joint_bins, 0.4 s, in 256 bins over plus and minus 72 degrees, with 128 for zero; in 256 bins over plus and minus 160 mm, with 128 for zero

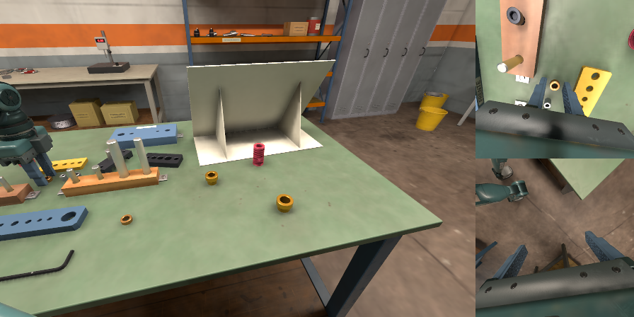R joints 150 62 -124 97 -62 108 -54, 389 -364 198, -1 0 -100, 100 -9 -1, 110. L joints 115 82 -109 71 91 -96 -75, 395 616 15, 0 1 -100, 89 45 0, 31. Torso joints 248. Base. Head 14 33. Camera 116 22 346, 81 21 -55, 25 -97 0

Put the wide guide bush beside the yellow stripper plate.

128 128 128 128 128 128 128 255 131 127 132 127 126 121 128 71 128 128 128 128 128 128
